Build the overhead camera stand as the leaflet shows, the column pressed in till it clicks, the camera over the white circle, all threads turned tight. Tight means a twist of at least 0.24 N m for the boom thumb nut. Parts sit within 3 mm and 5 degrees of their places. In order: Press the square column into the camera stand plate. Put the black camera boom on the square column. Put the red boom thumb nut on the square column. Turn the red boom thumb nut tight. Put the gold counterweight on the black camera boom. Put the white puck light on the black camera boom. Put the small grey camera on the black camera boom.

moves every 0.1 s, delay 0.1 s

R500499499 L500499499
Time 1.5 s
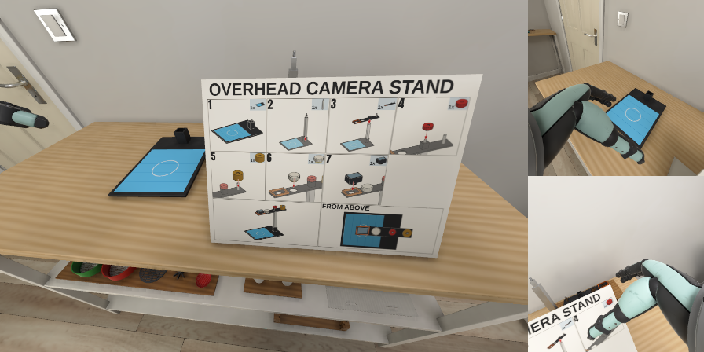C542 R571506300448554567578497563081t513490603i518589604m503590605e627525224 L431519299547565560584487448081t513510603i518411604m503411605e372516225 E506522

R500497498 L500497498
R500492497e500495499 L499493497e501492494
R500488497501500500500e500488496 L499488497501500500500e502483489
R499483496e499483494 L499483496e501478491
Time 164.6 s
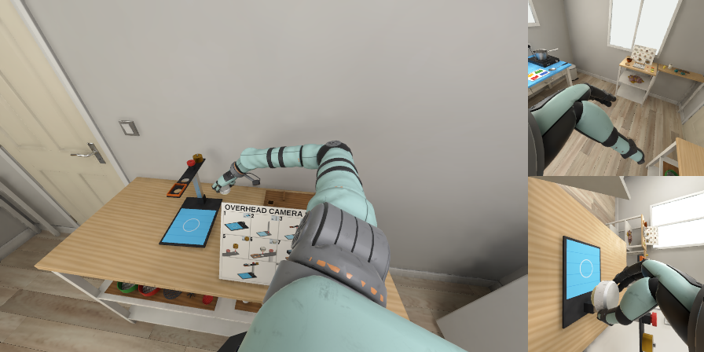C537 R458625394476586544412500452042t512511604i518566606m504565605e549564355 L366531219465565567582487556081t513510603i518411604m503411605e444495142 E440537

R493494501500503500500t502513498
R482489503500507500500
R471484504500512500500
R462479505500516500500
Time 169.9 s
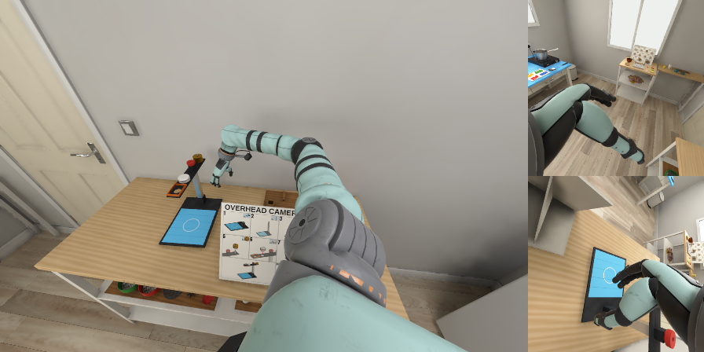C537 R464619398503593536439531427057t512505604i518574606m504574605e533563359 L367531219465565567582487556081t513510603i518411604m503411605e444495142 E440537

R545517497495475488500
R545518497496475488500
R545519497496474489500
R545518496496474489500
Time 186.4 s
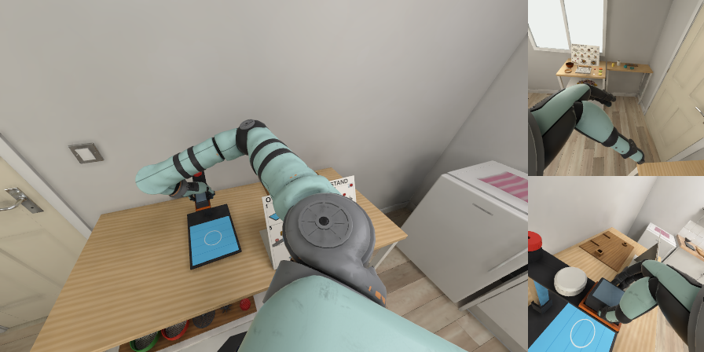C537 R443615369487594532593500536037t513514605i518564605m503564605e494550355 L367530219465565567582487556081t513510603i518411604m503411605e444495142 E440537

R501501499
hold
hold
R501499500499500500500t500507499i499495500m500497500
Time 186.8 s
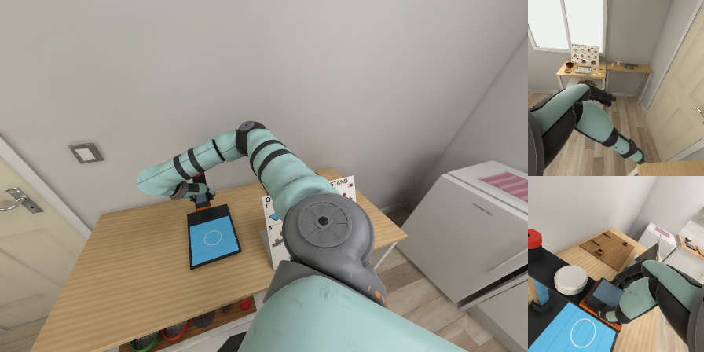C537 R443616369487594531593500536037t513514605i518564605m503564605e493550355 L367530219465565567582487556081t513510603i518411604m503411605e444495142 E440537

Rt499500500i499500500m500499500
R501499500499500499500t500499500i500501500m500501500
R501499500498500499500t500499500i501502500m500502500
Rt500498500i501502500m500503500
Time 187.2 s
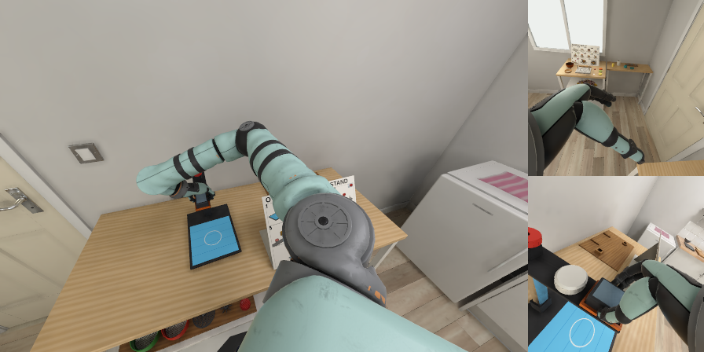C537 R443616369488595529593500536041t513512605i518566606m503566606e493550355 L367530219465565567582487556081t513510603i518411604m503411605e444495142 E440537

R501497499499500500500t500497500i500503500m500503500
R502488498t500493500i500507500m500507500
R504478498t500498500i499502500m500502500
R510471503t500495500i500505500m500505500
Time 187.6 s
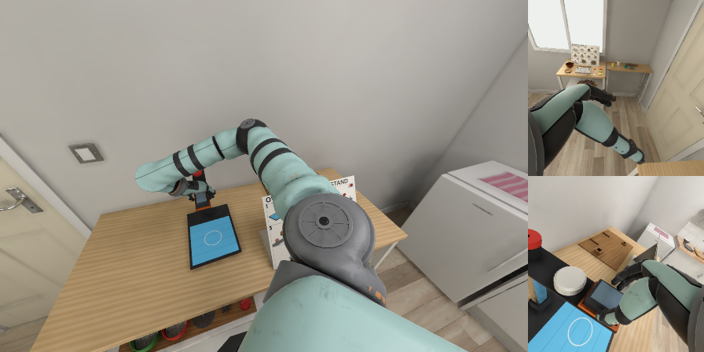C537 R444610369488595528593501536050t513508605i518570606m503571606e495547355 L367530219465565567582487556081t513510603i518411604m503411605e444495142 E440537

R516468510t500498500i500503500
R522472519t500495500i500505500m500505500
R526479526t500497500m500502500
R527482529t500493500i500507500m500507500
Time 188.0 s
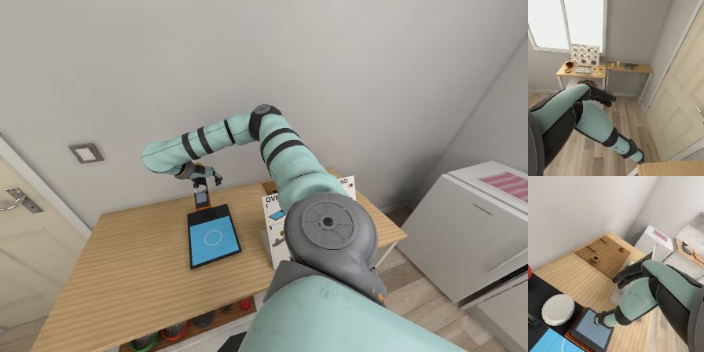C537 R454599378488595528593501536059t513503605i518575606m503575606e505540358 L367530219465565567582487556081t513510603i518411604m503411605e444495142 E440537

R527484528t500489500i500510500m500511500
R522487523i500509500
R516489516
R508493508
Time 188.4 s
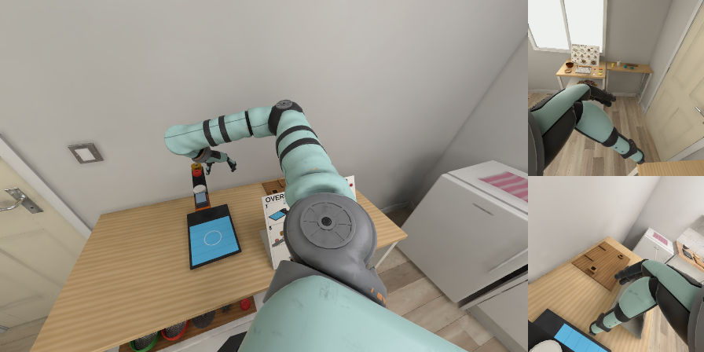C537 R462594387488595528593501536080t512493604i518585606m503586606e515538359 L367530219465565567582487556081t513510603i518411604m503411605e444495142 E440537

R503497501
hold
hold
hold
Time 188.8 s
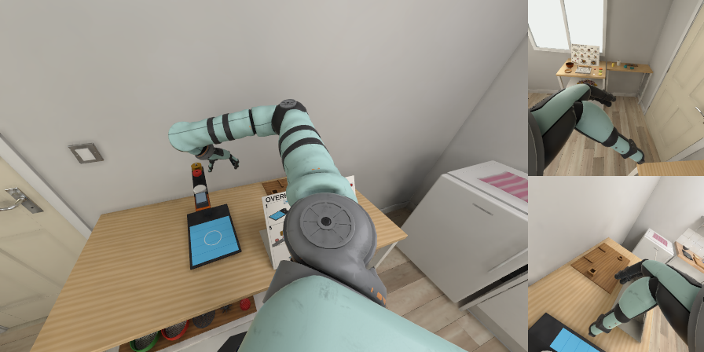C537 R462594388488595528593501536080t512493604i518585606m503586606e516538359 L367530219465565567582487556081t513510603i518411604m503411605e444494142 E440537

hold
hold
hold
hold
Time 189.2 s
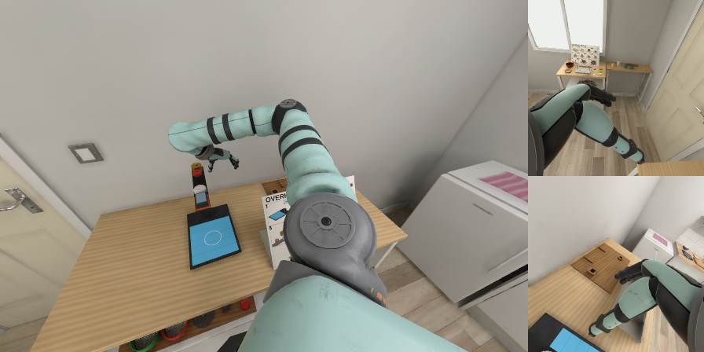C537 R462594387488595528593501536080t512493604i518585606m503586606e516538359 L367530219465565567582487556081t513510603i518411604m503411605e444495142 E440537

hold
hold
hold
hold
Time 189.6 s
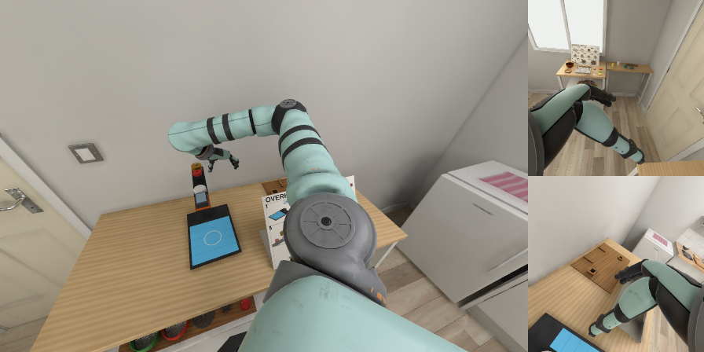C537 R462594387488595528593501536080t512493604i518585606m503586606e516538359 L367530219465565567582487556081t513510603i518411604m503411605e444495142 E440537

done
